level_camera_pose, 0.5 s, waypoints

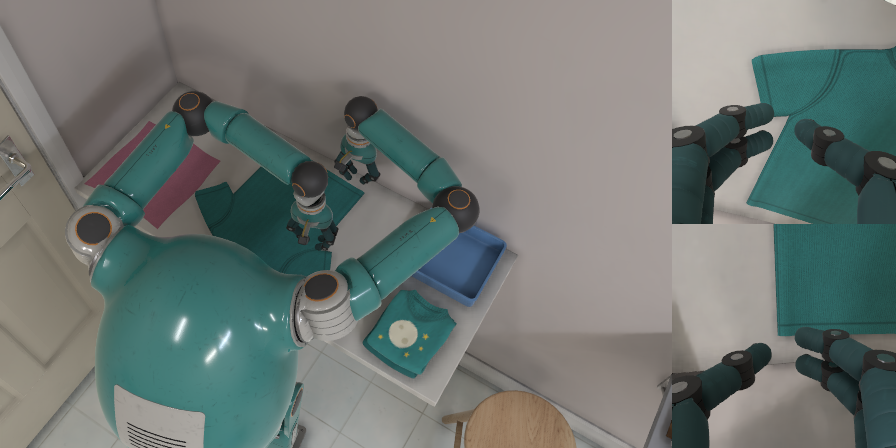R 58 1374 956, 0 100 0, -82 0 57, 17, tips 0 -18 143, 12 16 145, -12 16 145. L -45 1345 761, 0 100 -2, -96 1 28, 15, tips 0 17 143, 12 -15 145, -12 -15 145. Base. Camera 2280, 0 86 51, 100 -1 0
R515843489500600500418500557017t500500500i500500500m500500500 L489836440500600498404501528015t500500500i500500500m500500500 B500500500

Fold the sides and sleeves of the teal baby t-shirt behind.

R515854490500600500420500560028t500495502i500506501m500506501 L495852440501600499401501514027t500506502i500494502m500494502
